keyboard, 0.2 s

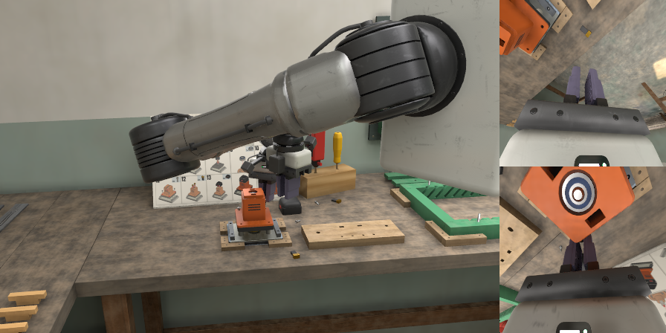R 36 473 1129, -7 99 -15, -91 0 42, 8. L 79 385 946, -1 100 0, 67 0 -74, 12. Base. Camera 564, -1 32 95, 100 2 0

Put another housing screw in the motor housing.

R> f3 x7
